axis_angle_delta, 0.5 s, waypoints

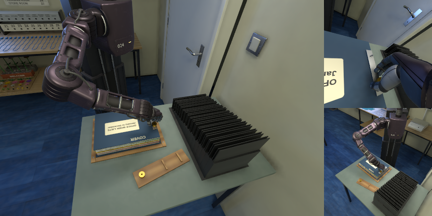R 397 -125 80, 0 0 -100, -12 99 0, 24, tips 10 19 105, 17 56 105, 3 56 105, -11 57 102, -23 59 91. Base. Camera 703 -518 660, -39 61 -70, 81 59 6

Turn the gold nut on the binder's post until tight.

position: 1.2 -0.6 0.1; rotation: 0.58 0.54 -0.61 0.1; gripper: 2.2; thumb: 0.2 0.2 0.0; index: 0.0 0.0 0.0; middle: 0.0 0.0 0.0; ring: 0.0 0.0 0.0; little: 0.0 0.0 0.0
base: 0.0 0.0 0.0
